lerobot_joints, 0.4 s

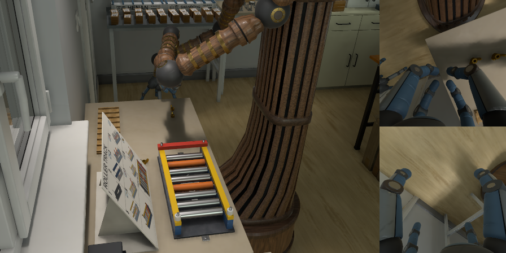R joints 102 46 -112 78 47 -66 -95, 417 -622 558, 0 0 -100, 0 100 0, 195, tips 0 -110 179, 109 0 179, 0 109 179, -109 0 179. L joints 0 56 -92 105 57 -96 40, 395 -211 849, 0 0 -100, -45 89 0, 33, tips 0 27 179, 26 0 179, 0 -26 179, -26 0 179. Torso joints 382. Base. Camera 645 1656 1753, -16 -84 -51, -99 17 3
{"right_j1.pos": 101.7, "right_j2.pos": 46.2, "right_j3.pos": -111.9, "right_j4.pos": 77.7, "right_j5.pos": 47.3, "right_j6.pos": -65.6, "right_j7.pos": -95.5, "right_grip.pos": 100, "right_thumb_x.pos": 0.0, "right_thumb_y.pos": -109.6, "right_thumb_z.pos": 178.9, "right_index_x.pos": 109.5, "right_index_y.pos": 0.0, "right_index_z.pos": 179.0, "right_middle_x.pos": 0.0, "right_middle_y.pos": 109.4, "right_middle_z.pos": 179.0, "right_ring_x.pos": -109.4, "right_ring_y.pos": 0.0, "right_ring_z.pos": 179.0, "left_j1.pos": 0.4, "left_j2.pos": 56.2, "left_j3.pos": -92.2, "left_j4.pos": 104.8, "left_j5.pos": 56.6, "left_j6.pos": -96.4, "left_j7.pos": 39.7, "left_grip.pos": 17, "left_thumb_x.pos": 0.0, "left_thumb_y.pos": 26.6, "left_thumb_z.pos": 179.0, "left_index_x.pos": 26.2, "left_index_y.pos": 0.4, "left_index_z.pos": 178.9, "left_middle_x.pos": 0.2, "left_middle_y.pos": -26.2, "left_middle_z.pos": 178.9, "left_ring_x.pos": -25.9, "left_ring_y.pos": 0.1, "left_ring_z.pos": 178.6, "t1.pos": 382.3, "forward.pos": 0.0, "left.pos": 0.0, "turn_left.pos": 0.0}

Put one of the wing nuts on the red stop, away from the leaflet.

{"right_j1.pos": 101.7, "right_j2.pos": 46.2, "right_j3.pos": -111.9, "right_j4.pos": 77.8, "right_j5.pos": 47.2, "right_j6.pos": -65.7, "right_j7.pos": -95.3, "right_grip.pos": 100, "right_thumb_x.pos": 0.0, "right_thumb_y.pos": -109.6, "right_thumb_z.pos": 178.9, "right_index_x.pos": 109.4, "right_index_y.pos": 0.0, "right_index_z.pos": 179.0, "right_middle_x.pos": 0.0, "right_middle_y.pos": 109.4, "right_middle_z.pos": 179.0, "right_ring_x.pos": -109.4, "right_ring_y.pos": 0.0, "right_ring_z.pos": 179.0, "left_j1.pos": 0.5, "left_j2.pos": 56.2, "left_j3.pos": -92.2, "left_j4.pos": 104.9, "left_j5.pos": 56.5, "left_j6.pos": -96.4, "left_j7.pos": 39.7, "left_grip.pos": 17, "left_thumb_x.pos": 0.0, "left_thumb_y.pos": 27.0, "left_thumb_z.pos": 179.0, "left_index_x.pos": 26.1, "left_index_y.pos": 0.4, "left_index_z.pos": 178.9, "left_middle_x.pos": 0.2, "left_middle_y.pos": -26.2, "left_middle_z.pos": 178.9, "left_ring_x.pos": -26.3, "left_ring_y.pos": 0.1, "left_ring_z.pos": 178.6, "t1.pos": 382.3, "forward.pos": -15.3, "left.pos": 0.5, "turn_left.pos": 9.4}
